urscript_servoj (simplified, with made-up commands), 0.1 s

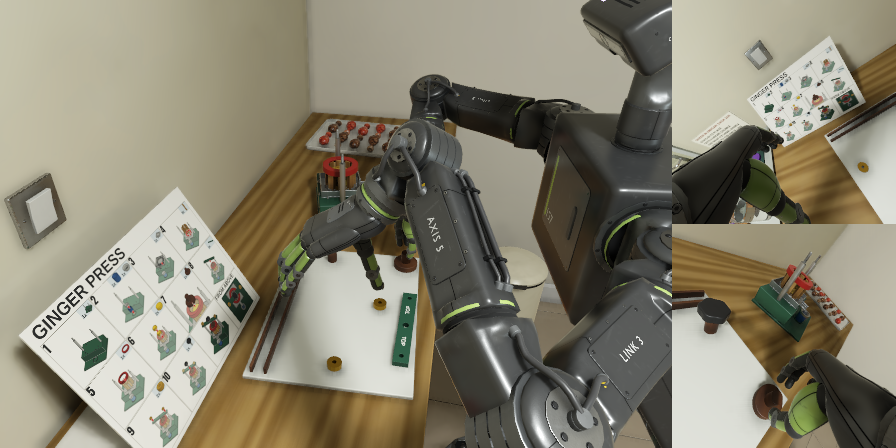R joints 91 43 -115 135 66 -108 169, 330 -237 65, 0 1 -100, 27 -96 -1, 36, tips 15 22 124, 24 72 125, 6 72 125, -10 40 66, -21 39 60. L joints 91 51 -60 121 71 -101 62, 449 196 307, 0 0 -100, -100 0 0, 96, tips 15 12 123, 21 -106 124, 4 -106 125, -13 -107 122, -28 -104 102. Torso joints 440. Base. Camera 385 726 736, 9 -84 -54, -99 -11 -1
right: servoj([1.5956, 0.7425, -2.0104, 2.3487, 1.1458, -1.8884, 2.9435])
right: rq_move(160)
right: set_thumb([0.015, 0.022, 0.124])
right: set_index([0.024, 0.072, 0.125])
right: set_middle([0.006, 0.072, 0.125])
right: set_ring([-0.010, 0.040, 0.066])
right: set_little([-0.021, 0.039, 0.060])
left: servoj([1.5798, 0.8976, -1.0411, 2.1145, 1.2449, -1.7685, 1.0818])
left: rq_move(0)
left: set_thumb([0.015, 0.012, 0.123])
left: set_index([0.021, -0.106, 0.124])
left: set_middle([0.004, -0.106, 0.125])
left: set_ring([-0.013, -0.107, 0.122])
left: set_little([-0.028, -0.104, 0.102])
set_torso([0.440])
set_base([0.000, 0.000, 0.0000])

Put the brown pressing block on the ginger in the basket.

right: servoj([1.5621, 0.7323, -2.0288, 2.3296, 1.1060, -1.8728, 2.9518])
right: rq_move(183)
right: set_thumb([0.015, 0.026, 0.124])
right: set_index([0.024, 0.067, 0.125])
right: set_middle([0.006, 0.067, 0.125])
right: set_ring([-0.010, 0.041, 0.066])
right: set_little([-0.020, 0.039, 0.060])
set_base([0.000, 0.000, 0.0001])
